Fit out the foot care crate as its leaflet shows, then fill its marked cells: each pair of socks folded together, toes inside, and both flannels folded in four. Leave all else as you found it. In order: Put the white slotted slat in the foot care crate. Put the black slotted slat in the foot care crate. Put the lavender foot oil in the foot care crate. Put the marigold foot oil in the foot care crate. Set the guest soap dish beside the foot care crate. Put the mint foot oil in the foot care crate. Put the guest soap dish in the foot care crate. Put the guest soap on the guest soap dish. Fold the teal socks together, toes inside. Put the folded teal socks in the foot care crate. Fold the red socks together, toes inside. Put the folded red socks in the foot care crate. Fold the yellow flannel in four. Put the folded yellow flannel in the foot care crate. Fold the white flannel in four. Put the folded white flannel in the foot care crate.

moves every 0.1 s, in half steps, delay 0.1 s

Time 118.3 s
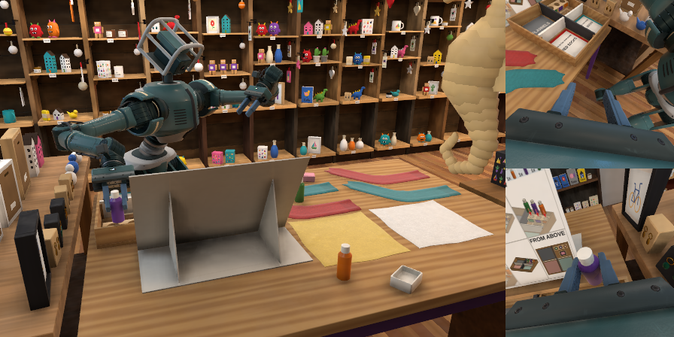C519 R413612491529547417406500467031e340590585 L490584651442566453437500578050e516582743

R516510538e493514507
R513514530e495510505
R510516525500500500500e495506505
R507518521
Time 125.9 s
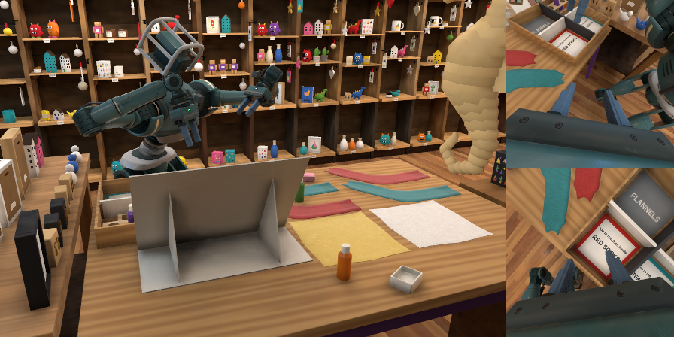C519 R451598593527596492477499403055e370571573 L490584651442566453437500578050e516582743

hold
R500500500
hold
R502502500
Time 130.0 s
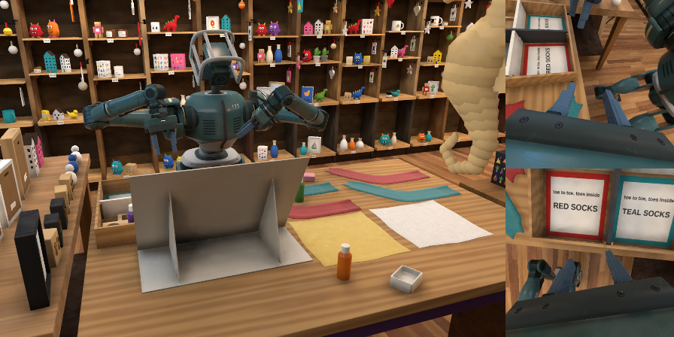C519 R420610600515597478419500442055e346583639 L486596615425566504505500600050e567594665

B506512456
B507514449
B508515443
B508516438
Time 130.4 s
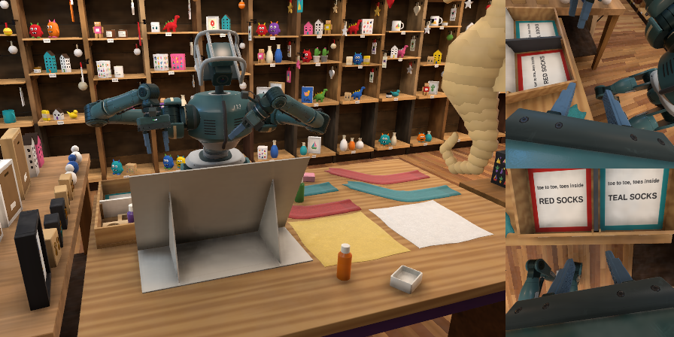C519 R411610605512597477411500454055e342583655 L478596611426566514519500598050e565594648

B509518433
B510519428
B511520424
B511520421
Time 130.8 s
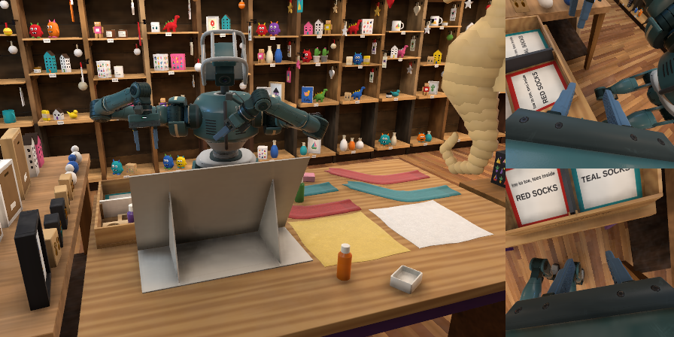C519 R398610615507597475404500472055e340583678 L465596607431566529538500592050e557594626

B511521419
B512522417
B512522415
B513522413
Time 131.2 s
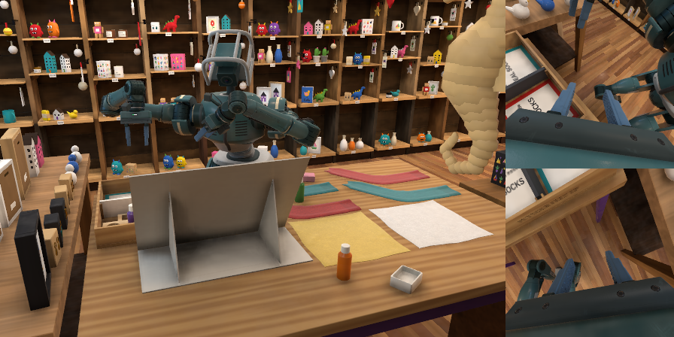C519 R386610630501596474400500496055e345583705 L449596606440566545559500580050e543594602

B513522413
B512522414
B512522415
B512522416
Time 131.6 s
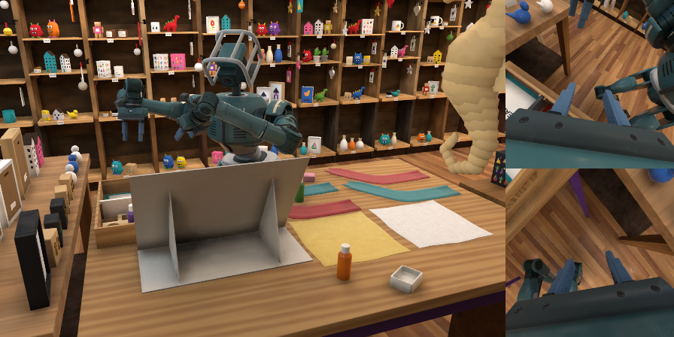C519 R377610648494596474402500522055e356583732 L432596609453566558578500563050e521594581

B512521419
B511520422
B510519425
B510518429
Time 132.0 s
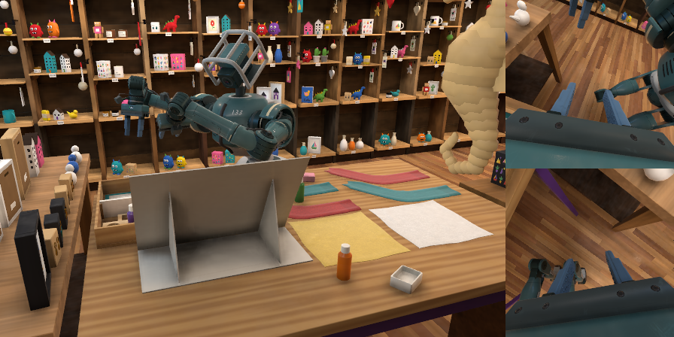C519 R373610667488596477410500544055e373583752 L418596616468566568590500543050e498594568

B509517434
B508516440
B507515445
B507513451
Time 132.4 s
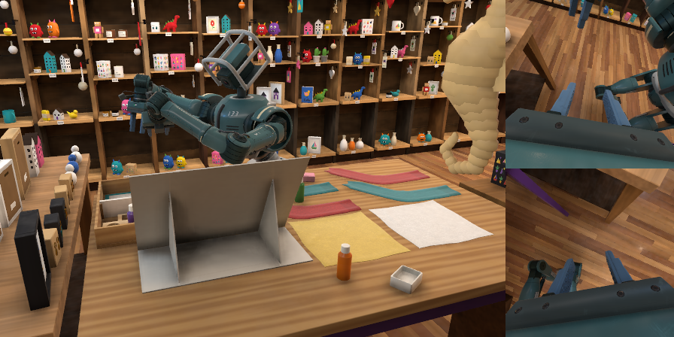C519 R373610681484596479419500559055e385583763 L409596623480566572596500527050e483594563

B506511457
B505510464
B503508471
B503506478
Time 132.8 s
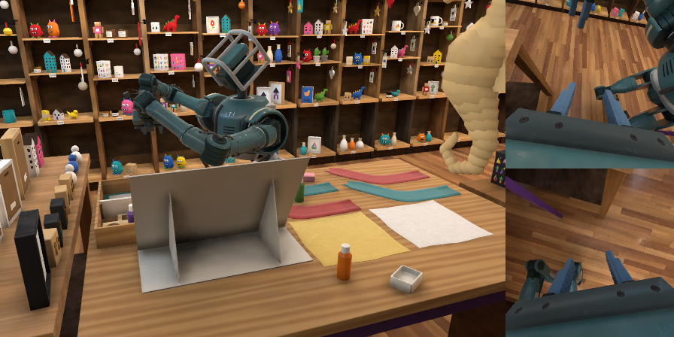C519 R375610692482596481428500569055e399583772 L402596630490566574599500513050e466594559

B502504485
B501502493
hold
hold
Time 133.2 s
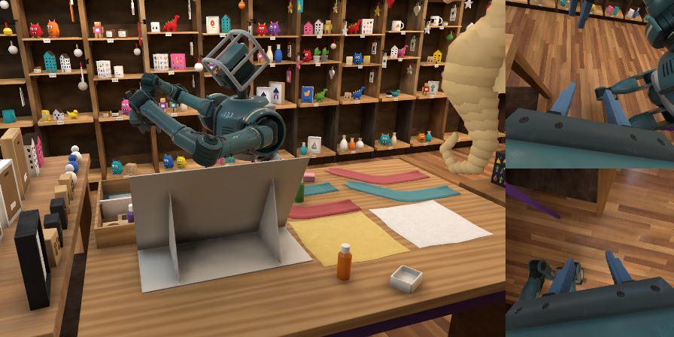C519 R376610695481597482431500572055e401583773 L400596631493566575600500509050e463594559

hold
L517492467498486498500
L533482434493474495500
L542476419493468495500
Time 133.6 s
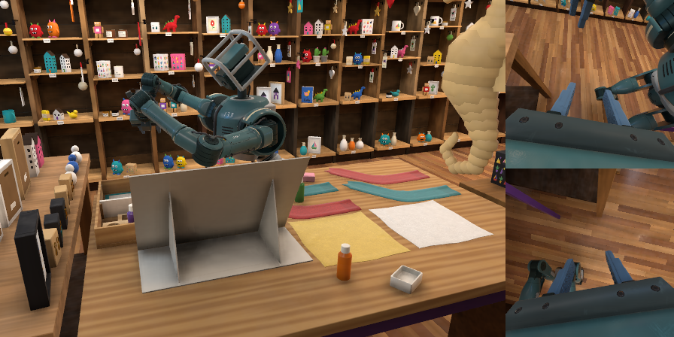C519 R376610695481597482431500572055e401583773 L403595627489567573599499516050e469593555

L541478421493468495500
L541478419493468495500
L541478419493468493500
L541478419493468493500
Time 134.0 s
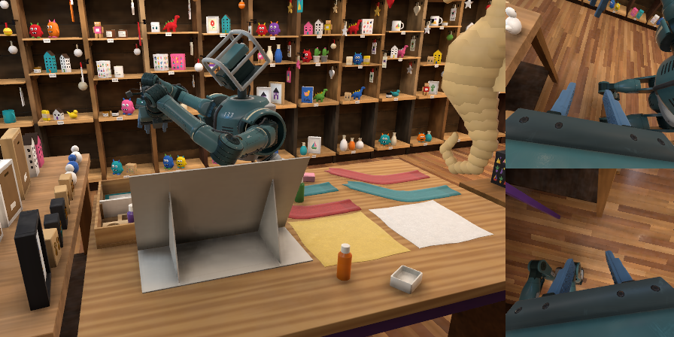C519 R376610694481597482431500572055e401583773 L412590610474571566592497539050e485590547

L541478419491468495503
L542478419491468495500
L542478419493468493500
L542478419493466493500e566486492
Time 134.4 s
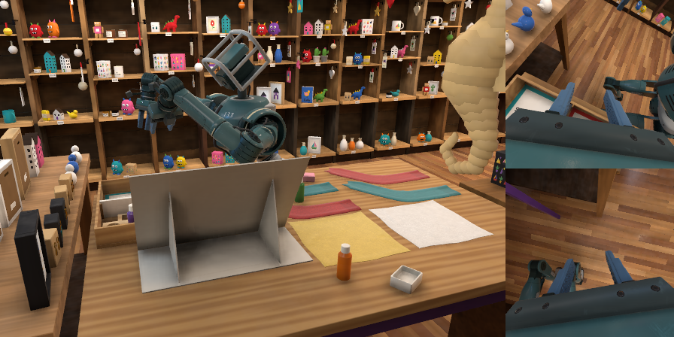C519 R376610694481597482431500572055e401583773 L421586593463576554580496560053e500588543

L539480423493468495500e558488495
L525488452495482497500e536490499
L508496483498494498500e512494500
hold
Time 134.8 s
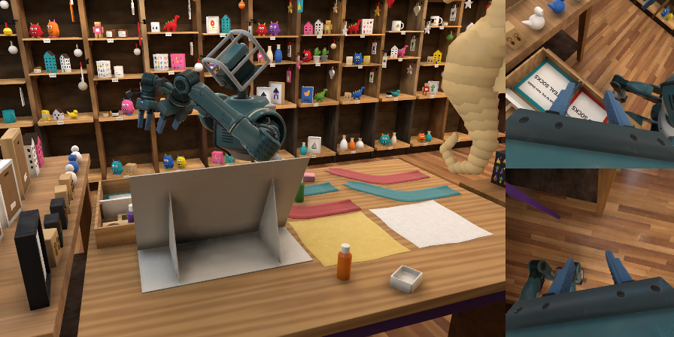C519 R376610694481597482431500572055e401583773 L427582580457578544568496573053e508586543

hold
L517492467498488498500
L534482432493474497500
L546476416493466495500
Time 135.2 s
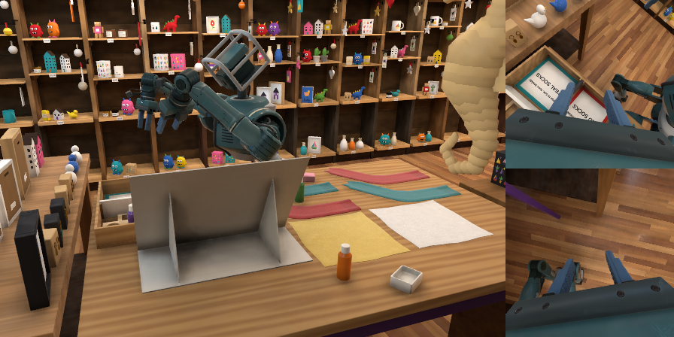C519 R376610695481597482431500572055e401583773 L430581576455580540563497577053e512585543

L544478419493466495503
L547480420493468495500
L552482426493468495500
L561490436495466495500
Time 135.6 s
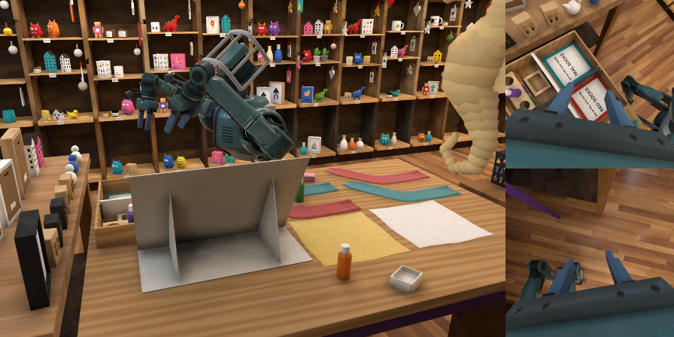C519 R376610694481597482431500572055e401583773 L440577559450583525543499590056e520585543

L571496447498464498500
L578500454498464500500
L581502458498466500500
L583504459500466498500
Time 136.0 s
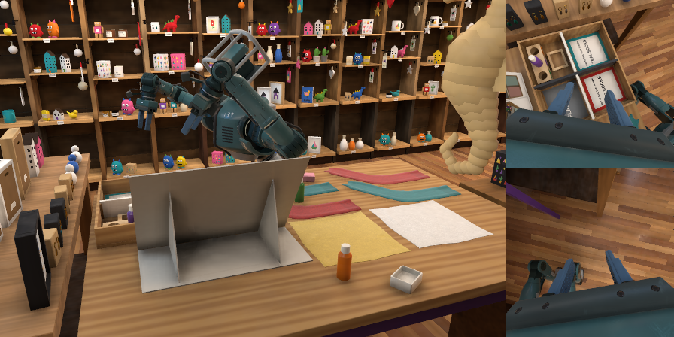C519 R376610694481597482431500572055e401583773 L455576548446583510518500598056e534588546

L585504459500466498500
L583504461500466500500
L583504461500466500500
L583504459500464498500
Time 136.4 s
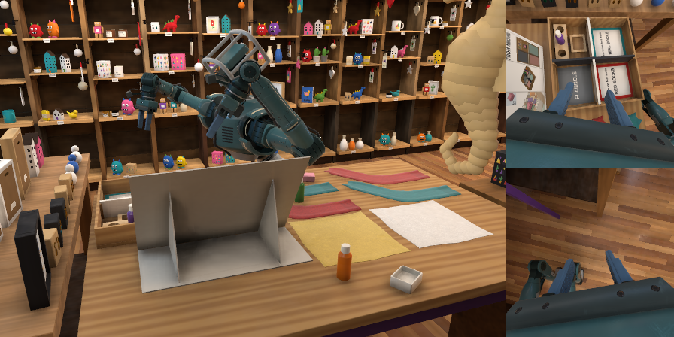C519 R376610695481597482431500572055e401583773 L473577539445583496493500600056e547592551

L585502459500464498500
L585504461500466500500
L585504459500466500500
Re500500500 L585504459500464500500e545508534
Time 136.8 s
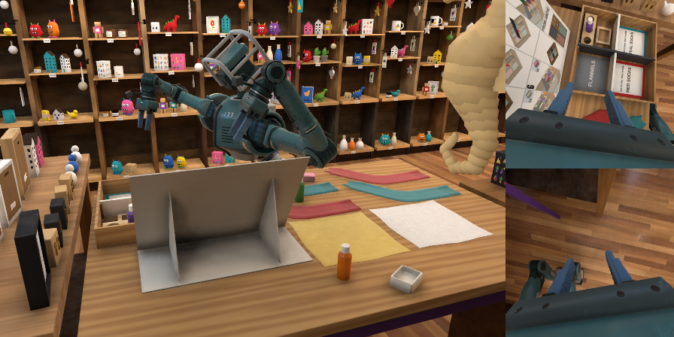C519 R376610695481597482431500572055e401583773 L489578532448584484471500596056e554595555

L585504461500464500500e552500539
Re500500500 L587506461500466498500e558490550
L585506459500466498500e559480560
L583510457500466500500e558472566
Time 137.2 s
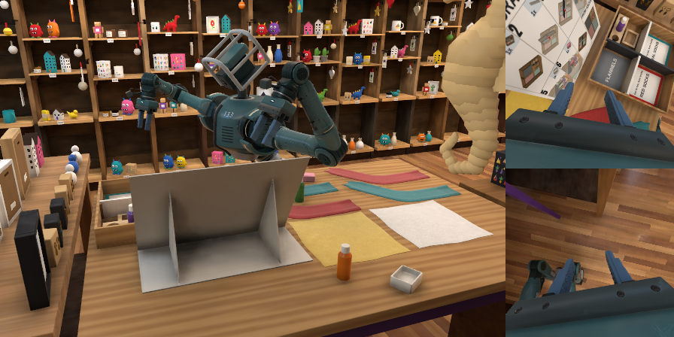C519 R376610694481597482431500572055e401583773 L507579524453584472447500585056e565596563

L580514454498466500500e555466571
L575522448498468500500e547458572
L569530445498472500500e535470559
L566536442498472500500e519488536
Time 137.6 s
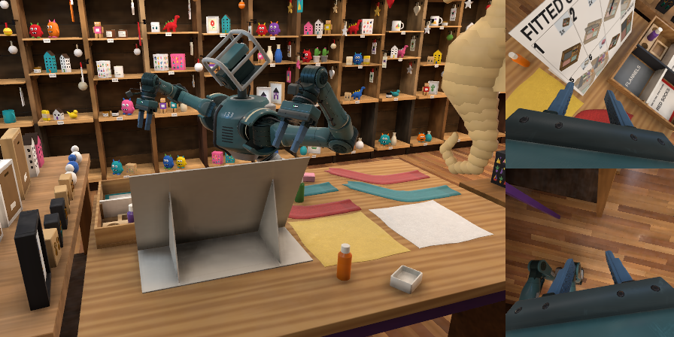C519 R376610695481597482431500572055e401583773 L526582512463584460426500568056e578587581

L564538440498472502500e511504519
L564540440498472502500e505508507
L566538440498472500500e503506504
L566538440498472500500e500506498
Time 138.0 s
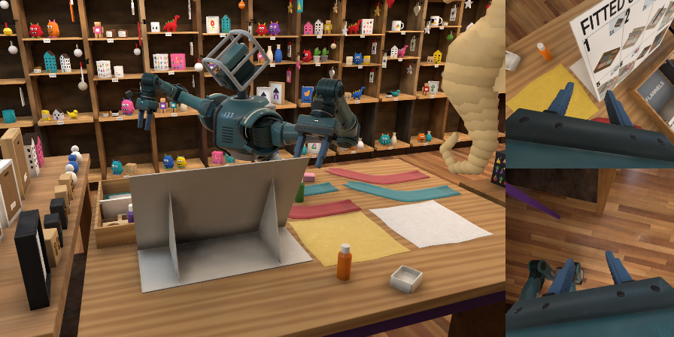C519 R376610695481597482431500572055e401583773 L540590500471583452414500552056e579588583

L564538440498472500500e497506492
L556540441498472500500
L546538443498474500500
L531536447498480500500
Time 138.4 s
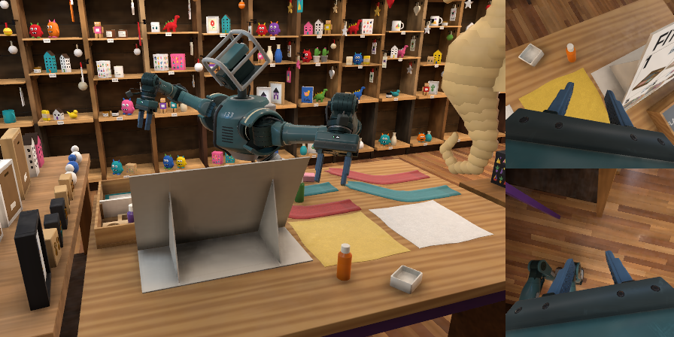C519 R376610694481597482431500572055e401583773 L552598489479582447407499536056e578588581

L515536449498486498500
L503536451498490498500
L499534452498490500500
L497534454498490500500
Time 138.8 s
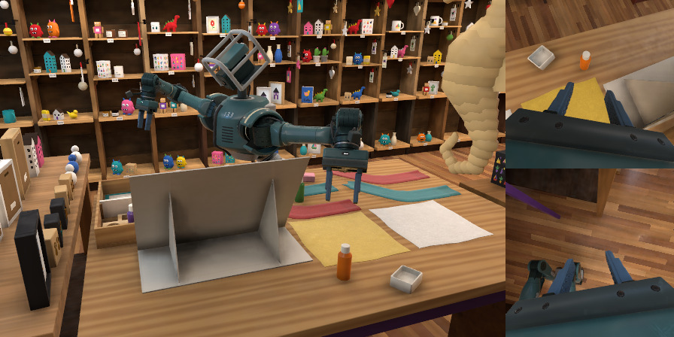C519 R376610695481597482431500572055e401583773 L556606477486582444403500524056e574589575

L495534454498490500500
L495534454500488500500
L497532452500488500500
L497534452498490500500e470512464
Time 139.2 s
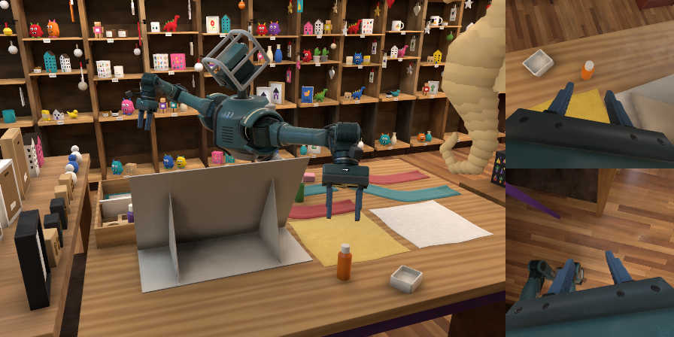C519 R376610695481597482431500572055e401583773 L555613467491582443401500516056e569590568

L497532456498490500500
L498520474
L499506492
hold
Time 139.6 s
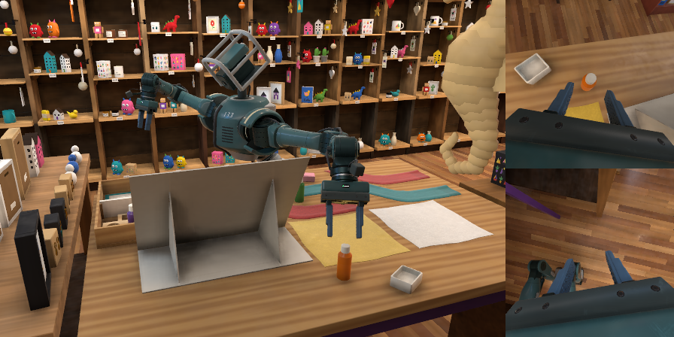C519 R376610694481597482431500572055e401583773 L555619460494581442401500511056e565591564

hold
hold
L499504496
L501508494
L499510494
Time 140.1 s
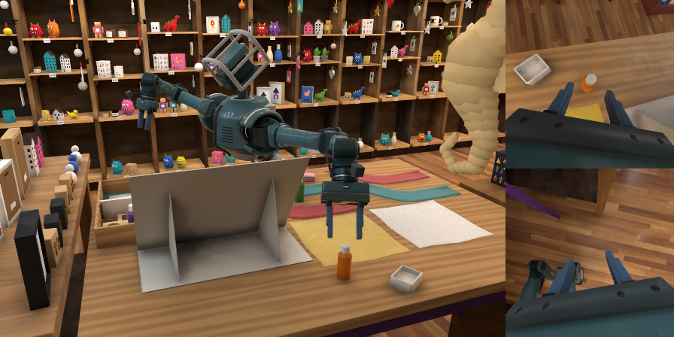C519 R376610694481597482431500572055e401583773 L555619459494581442401500511056e565591564

L501510494
L501510494
L501510494
L499508494
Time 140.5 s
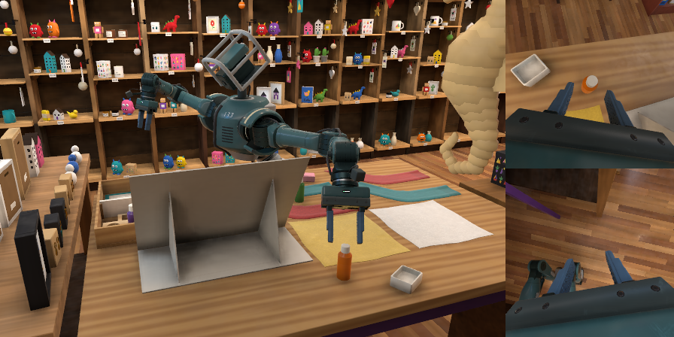C519 R376610694481597482431500572055e401583773 L555622458494581442401500511056e564592563

L499508492
L499510492
L501510494
L501510494500500500497
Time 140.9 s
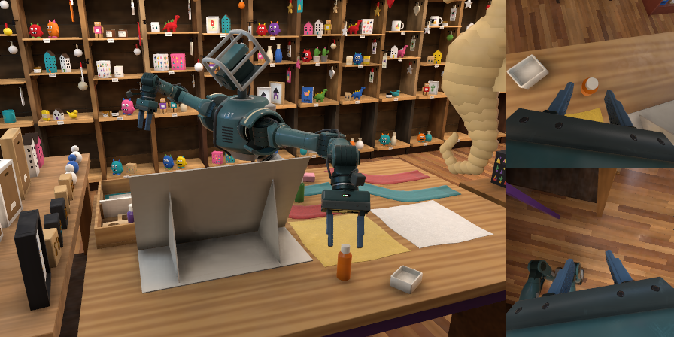C519 R376610694481597482431500572055e401583773 L555624456494581442401500511056e563592562

L501510494
L499510494
L499508494
L499508492
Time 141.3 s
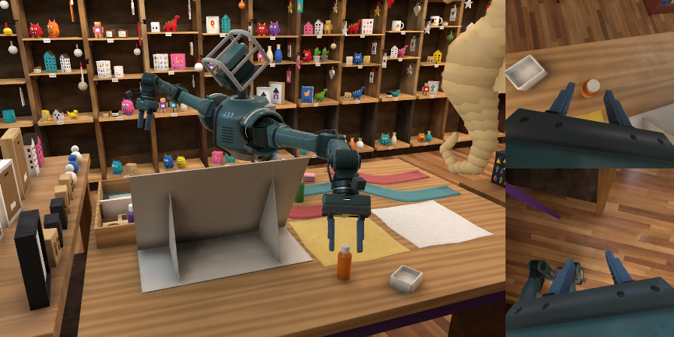C519 R376610695481597482431500572055e401583773 L555625455494581442401500511053e562592561

L499510492
L499510494
L499510494
L499510492
